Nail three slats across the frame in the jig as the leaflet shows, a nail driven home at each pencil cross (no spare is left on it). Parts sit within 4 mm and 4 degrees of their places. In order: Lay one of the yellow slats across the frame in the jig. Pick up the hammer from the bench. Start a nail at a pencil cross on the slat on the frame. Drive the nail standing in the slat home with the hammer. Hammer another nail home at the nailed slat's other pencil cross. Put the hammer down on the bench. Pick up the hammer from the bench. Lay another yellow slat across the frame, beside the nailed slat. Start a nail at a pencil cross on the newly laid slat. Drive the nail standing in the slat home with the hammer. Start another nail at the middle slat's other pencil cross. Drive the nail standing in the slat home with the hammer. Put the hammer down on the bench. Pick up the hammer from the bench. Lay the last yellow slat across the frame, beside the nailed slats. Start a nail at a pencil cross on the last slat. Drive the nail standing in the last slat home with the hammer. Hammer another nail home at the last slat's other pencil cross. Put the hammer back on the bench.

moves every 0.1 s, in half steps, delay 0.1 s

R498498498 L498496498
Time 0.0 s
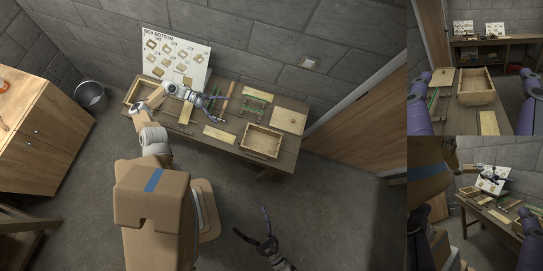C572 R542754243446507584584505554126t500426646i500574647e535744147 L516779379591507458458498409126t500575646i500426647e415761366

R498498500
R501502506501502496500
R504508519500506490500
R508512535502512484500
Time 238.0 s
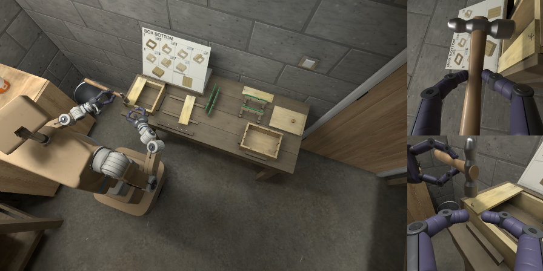C572 R388815397449524583585500552015t500484630i500516631e417815287 L357814418585496553511599490015t500516645i500483646e247814355

L497332540486502462500
L498448508495502487500
L501616467508500527500
L502698445516500547500
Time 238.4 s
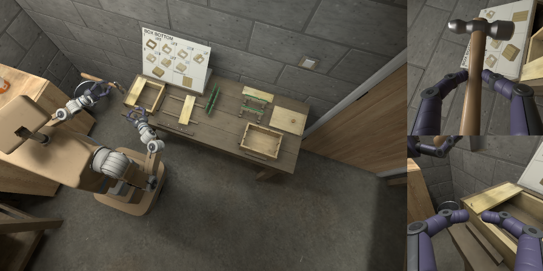C572 R388815397449524583585500552015t500484630i500516631e417815288 L356792424583485553528595484015t500516646i500484646e249813361

L497540485504500509500
L497338538488500462500e513496540
L496330542489500460500e516494547
L498446510497500487500
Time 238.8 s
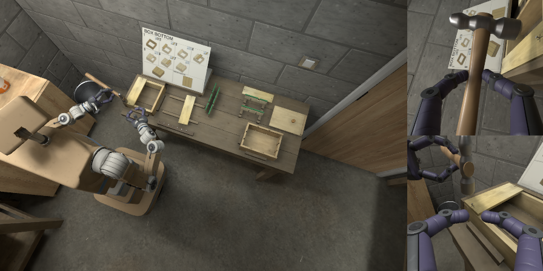C572 R388815397449524583585500552015t500484630i500516631e417815288 L356799422584488553523596486015t500517646i500485646e248814359

L499616467508500527500
L500698445516500547500
L497536485505500507500
L497334538489500460500
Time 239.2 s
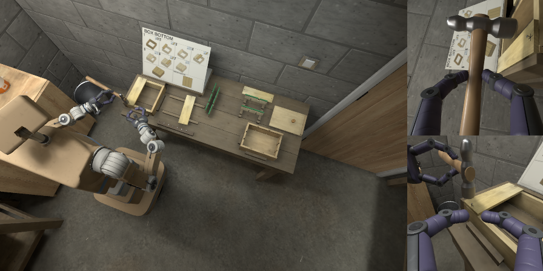C572 R388815397449524583585500552015t500484630i500516631e417815287 L356814418585496553511599490016t500516646i500484646e247814355

L498330543486500462500
L498448510496500489500
L501618467510500527500e483500476
L500698445516500547500e482502461
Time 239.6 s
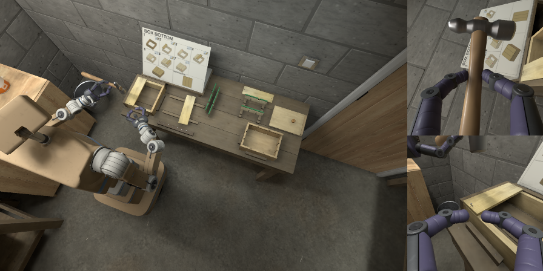C572 R388815397449524583585500552015t500484630i500516631e417815288 L356792424583484554528595484015t500517646i500485646e249814360

L497538485502500509500t500470484i500536479
L497338538486500462500
L496326544487500460500
L497430514
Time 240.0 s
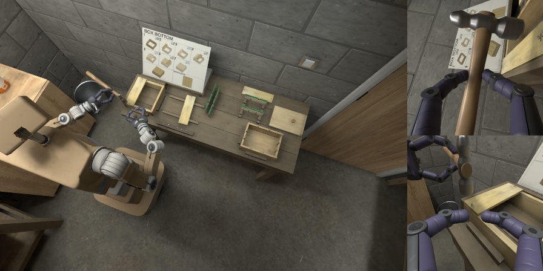C572 R388815397449524583585500552015t500484630i500516631e417815288 L356798422584488553523596486016t500517646i500485646e248814359

L498486498
Li500538477
hold
L498496500500500498500
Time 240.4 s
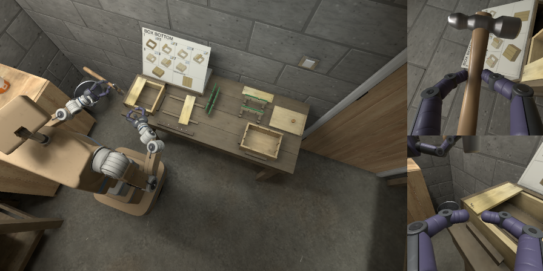C572 R388815397449524583585500552015t500484630i500516631e417815287 L356790424583483554529594484015t500516646i500484646e249813361

hold
L498496498
L500496498
L505494503496500501500
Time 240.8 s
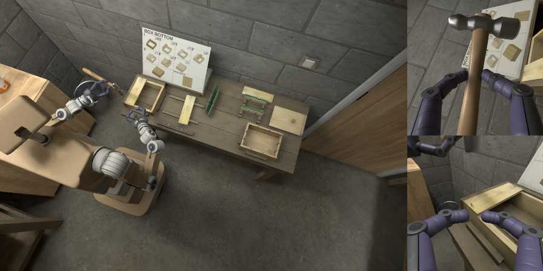C572 R388815397449524583585500552015t500484630i500516631e417815287 L356790424583483554530594484015t500516646i500484646e249813361

L508494508493502503500
L505494507495500503500
L501516496501500506500
L500624465512500529500
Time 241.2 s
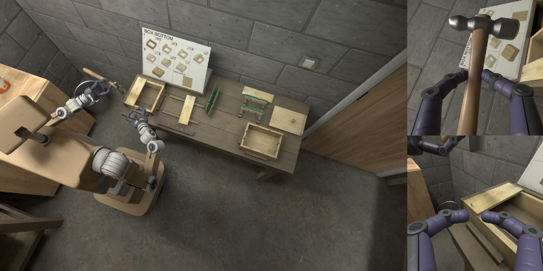C572 R388815397449524583585500552015t500484630i500516631e417815287 L357790426583487554527594481015t500516646i500484646e250813363

L498700446520500546500
L497538487505500507500e493500494
L501336539484500463500
L501332541484500463500
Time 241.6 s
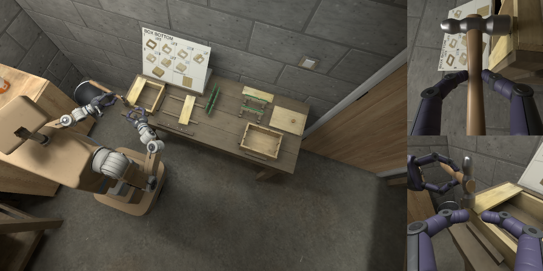C572 R388815396449524583585500552015t500484630i500516631e417815287 L357811420585496553512598488015t500516646i500484646e248814357

L498450508494502488500
L497616467511500525500
L496700444520500546500
L497542485506500510500
